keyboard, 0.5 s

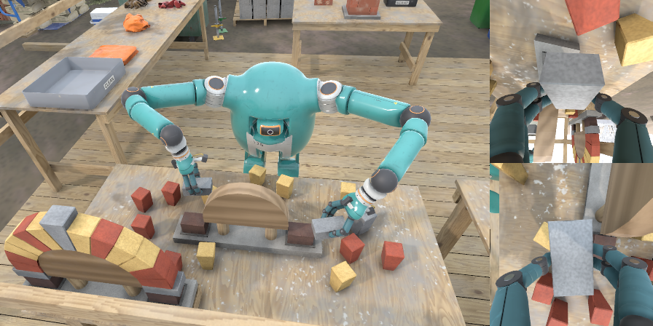R -208 849 812, 22 98 -1, 3 -2 -100, 50, tips 0 -33 145, 12 34 146, -12 34 146. L 248 871 629, -56 83 -6, 6 -3 -100, 51, tips 0 34 145, 12 -34 147, -12 -34 146. Base. Camera 1795, -3 68 74, 100 4 0

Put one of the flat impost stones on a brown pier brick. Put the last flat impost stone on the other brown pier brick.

R> a36 f48 s72 i1 e10 l2 x15 L> a57 f30 w34 i2 e11 j4 x15
